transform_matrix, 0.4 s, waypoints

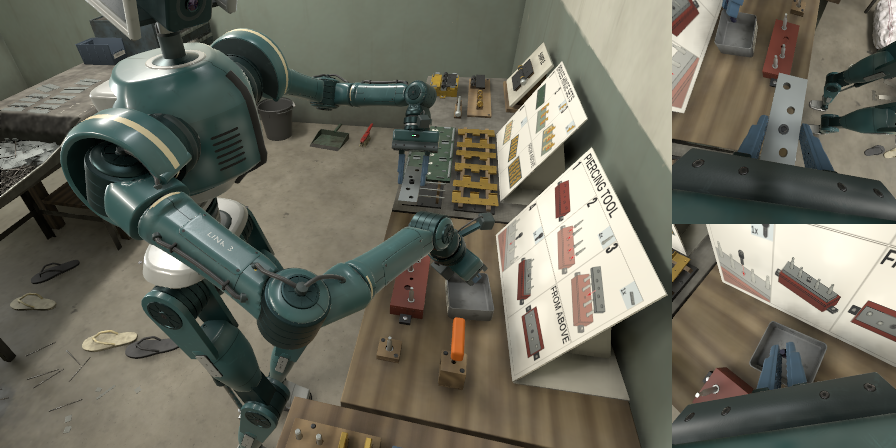R 574 19 905, 43 39 -81, 69 -73 1, 9. L 419 261 965, 0 -57 -82, -100 0 -1, 44. Base. Camera 498 -650 1548, -23 75 -62, 97 25 -6
right matrix: 0.586 0.687 0.429 0.574 0.562 -0.727 0.395 0.019 0.583 0.010 -0.812 0.905; gripper: 0.009
left matrix: -0.008 -1.000 0.005 0.419 -0.822 0.004 -0.570 0.261 0.570 -0.009 -0.822 0.965; gripper: 0.044
base: 0.000 0.000 0.000

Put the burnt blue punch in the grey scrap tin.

right matrix: 0.587 0.687 0.429 0.573 0.563 -0.726 0.395 0.020 0.583 0.010 -0.813 0.862; gripper: 0.000
left matrix: 0.005 -1.000 0.014 0.419 -0.820 -0.012 -0.572 0.261 0.572 -0.009 -0.820 0.967; gripper: 0.030
